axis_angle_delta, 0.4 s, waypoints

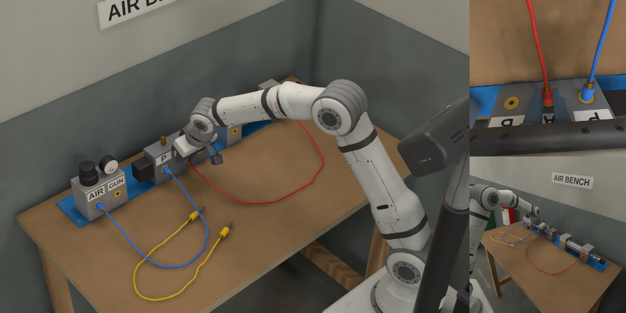R 692 179 59, 42 1 -91, -2 100 0, 14. Base. Camera -517 1037 1314, 58 -50 -64, -64 -77 1

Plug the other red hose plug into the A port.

position: 0.0 0.0 -0.1; rotation: -0.11 0.99 0.00 0.5; gripper: 2.6
base: 0.0 0.0 0.0
